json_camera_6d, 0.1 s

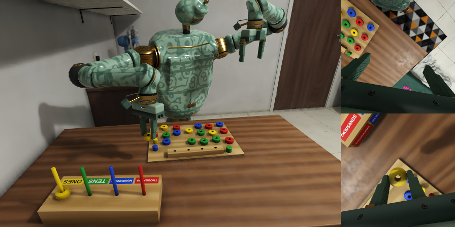R -80 76 702, 0 95 32, -82 -19 54, 36. L 370 -258 876, 6 91 42, 87 -25 42, 110. Camera 477, -5 -91 -42
{"right": {"position": [-0.080, 0.076, 0.702], "rotation": [-0.570, 0.263, -0.778, -0.822, -0.186, 0.539], "gripper": 0.036}, "left": {"position": [0.370, -0.258, 0.876], "rotation": [-0.488, -0.338, 0.805, 0.871, -0.249, 0.424], "gripper": 0.110}}

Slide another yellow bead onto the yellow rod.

{"right": {"position": [-0.128, 0.075, 0.658], "rotation": [-0.527, 0.264, -0.808, -0.850, -0.164, 0.500], "gripper": 0.000}, "left": {"position": [0.370, -0.258, 0.876], "rotation": [-0.489, -0.337, 0.804, 0.870, -0.250, 0.425], "gripper": 0.110}}
